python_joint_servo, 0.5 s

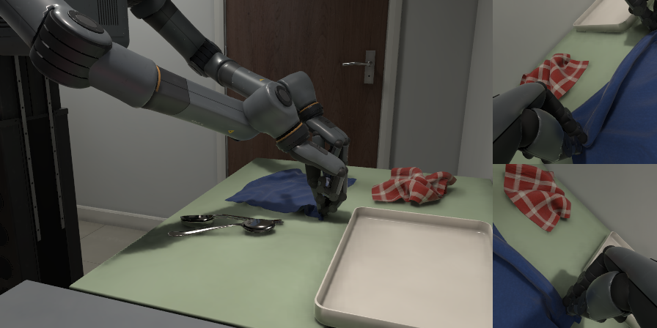R joints 53 27 -80 76 23 -50 72, 633 5 21, 0 0 -100, 98 20 0, 0, tips 15 43 124, 24 48 124, 6 51 125, -14 43 57. L joints 19 47 -42 95 29 -45 32, 594 233 22, 1 0 -100, -97 25 -1, 0, tips 12 -41 124, 23 -47 124, 6 -49 124, -14 -43 56. Torso joints 726. Base. Camera 804 -838 333, -35 90 -26, 93 37 0
right.servo_j([0.924, 0.471, -1.403, 1.329, 0.406, -0.870, 1.262])
right.gripper.move(0.000)
right.move_thumb(0.015, 0.043, 0.124)
right.move_index(0.024, 0.048, 0.124)
right.move_middle(0.006, 0.051, 0.125)
right.move_ring(-0.014, 0.043, 0.057)
left.servo_j([0.325, 0.828, -0.737, 1.666, 0.508, -0.791, 0.562])
left.gripper.move(0.000)
left.move_thumb(0.012, -0.041, 0.124)
left.move_index(0.023, -0.047, 0.124)
left.move_middle(0.006, -0.049, 0.124)
left.move_ring(-0.014, -0.043, 0.056)
torso.move(0.726)
base.move(0.000, 0.000, 0.000)

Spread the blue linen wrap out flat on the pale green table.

right.servo_j([0.929, 0.462, -1.402, 1.310, 0.417, -0.863, 1.253])
right.move_thumb(0.018, 0.040, 0.123)
right.move_index(0.025, 0.060, 0.125)
right.move_middle(0.006, 0.064, 0.126)
right.move_ring(-0.014, 0.041, 0.063)
left.servo_j([0.333, 0.823, -0.738, 1.653, 0.511, -0.788, 0.558])
left.move_thumb(0.017, -0.039, 0.122)
left.move_index(0.024, -0.062, 0.126)
left.move_middle(0.006, -0.062, 0.124)
left.move_ring(-0.014, -0.042, 0.061)
